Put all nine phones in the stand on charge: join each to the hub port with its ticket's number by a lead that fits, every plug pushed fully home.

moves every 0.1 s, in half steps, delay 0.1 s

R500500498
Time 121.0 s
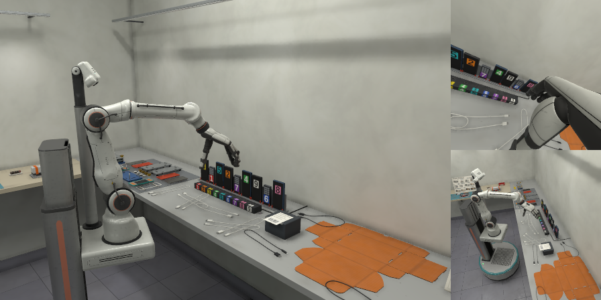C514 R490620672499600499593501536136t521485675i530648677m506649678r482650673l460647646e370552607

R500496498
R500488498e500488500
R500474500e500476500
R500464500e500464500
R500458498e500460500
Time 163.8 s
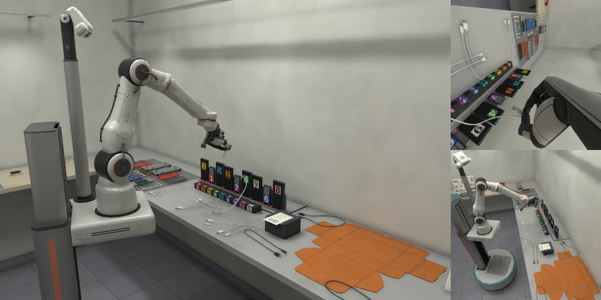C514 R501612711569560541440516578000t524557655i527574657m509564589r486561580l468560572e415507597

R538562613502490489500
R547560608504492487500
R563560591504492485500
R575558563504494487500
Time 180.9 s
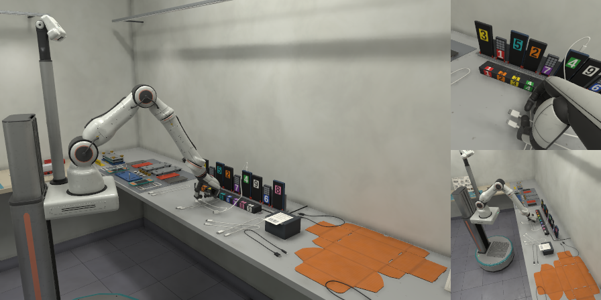C514 R466683721472594520578510561002t524549654i525584657m509562605r486557594l470555584e407535660

hold
hold
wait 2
R500500500
R498504502500498500500
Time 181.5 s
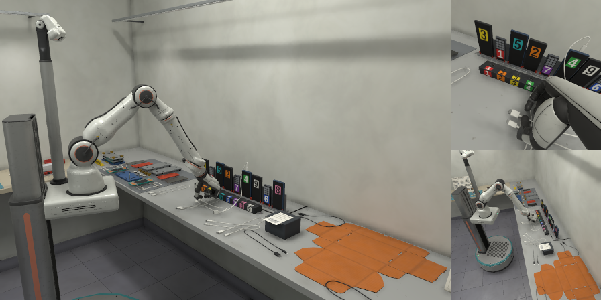C514 R466683721473594520579510561002t524549654i525584657m509562605r486557594l470555584e407535660

R498506502
R498506502500498500500
R498506502
R498508502500498500500
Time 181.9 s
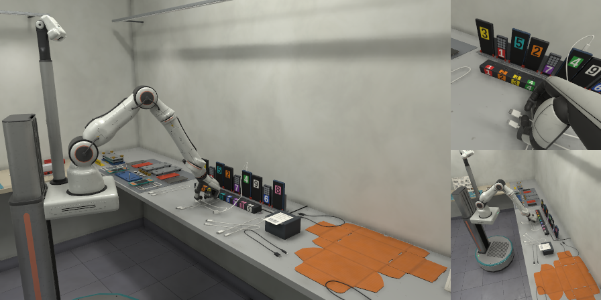C514 R466685722472594519578511562002t524549654i525584657m509562605r486557594l470555584e408537661

R498508502
R500506500
R500506498
R500506498
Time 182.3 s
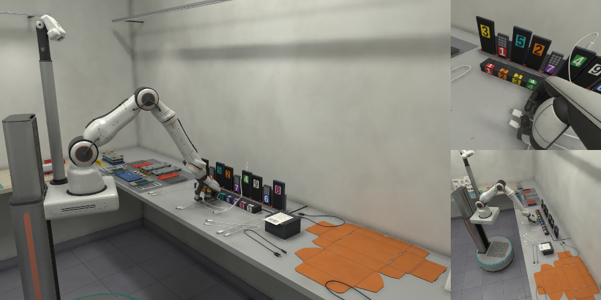C514 R466687722472594519577511563002t524549654i525584657m509562605r486557594l470555584e409538662

R498508498
R498508498
R498508498
R498498498
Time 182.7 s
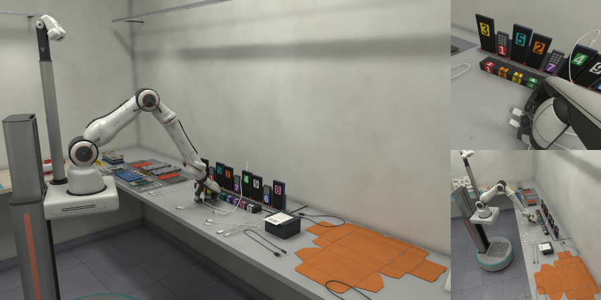C514 R466689722472594519577510563002t524549654i526583656m509562605r486557594l470555584e410539662

hold
hold
hold
hold
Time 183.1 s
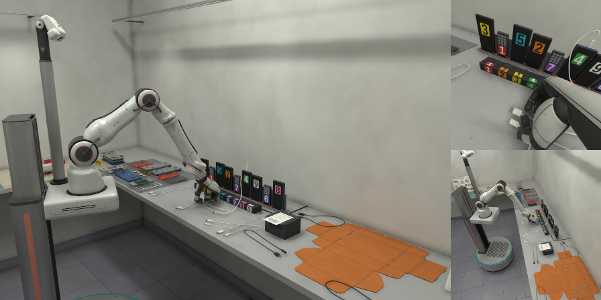C514 R466689722472594519577511563002t524549654i526584657m509562605r486557594l470555584e410539662

hold
hold
Rt500505500i500495500
hold
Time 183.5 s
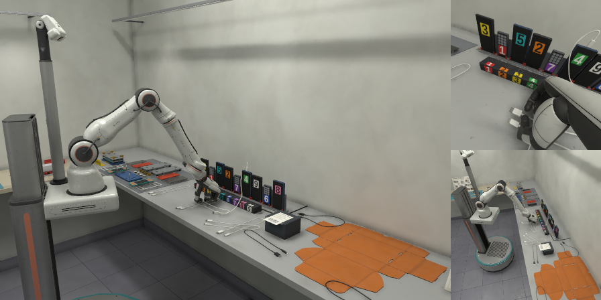C514 R466689722472594519577511563002t524550654i526584657m509562605r486557594l470555584e410539662

Rt500504500i500495500
Rt500503500i501495500
Rt500503500i501495500
Rt500503500i501495499
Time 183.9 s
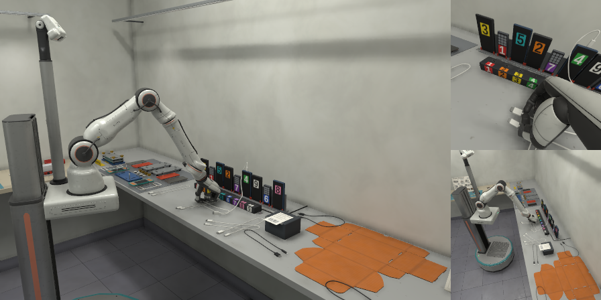C514 R466689722472594519577511563000t524555655i526577657m509562605r486557594l470555584e410539662

Rt500504500i500495499
Rt500501499i500498499
Rt501504498i501495498m500500498r500501498l501500498
Rm500500496r500501496l501501497
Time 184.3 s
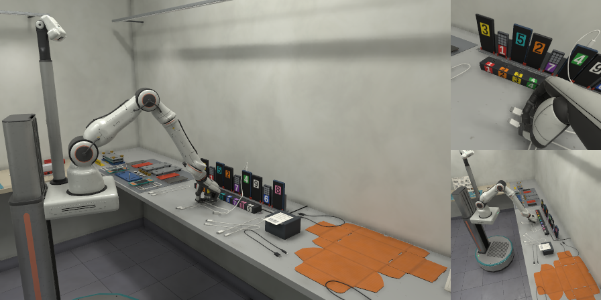C514 R466689722472594519577511563000t524556655i526575657m509562605r486557594l470555584e410539662

Rm500500496r500500496l501501497
Rm500500496r500501496l500501497
hold
Rm500500498r500501498
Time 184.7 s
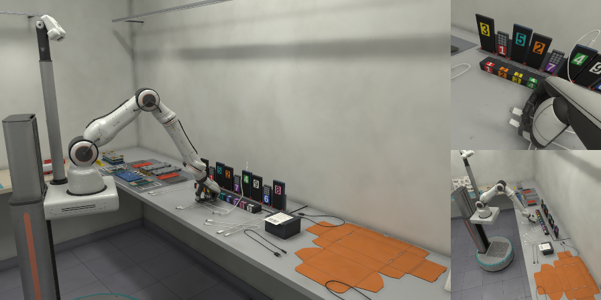C514 R466689722472594519577511563000t524556655i527574657m509562600r486558589l470557580e410539662

Rl500500499
hold
R498498500
hold
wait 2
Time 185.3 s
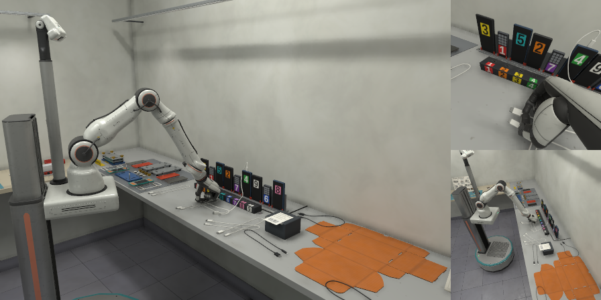C514 R466689722472594519577511563000t524556655i527574657m509562598r486558587l469557579e410539662

R500484498
R501466496502500500500
R504446489504498499500m500500499
R511436478504498499500t501506497i501495497r500500499l501500499
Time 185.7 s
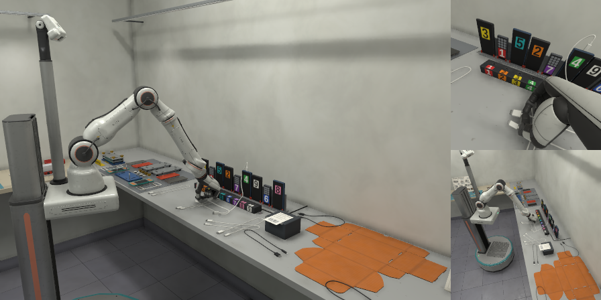C514 R466684722472594520577510563000t524556655i527574657m509562598r486558587l469557579e409537661

R524428460508496499500i501494497m500501498r499501498
R534426444512494498500t501507496i501494496m500501497r499501497l500501498
R538426433515492496500
R539428429517490495500t501508496i501493496m500500497r500501497l500501498
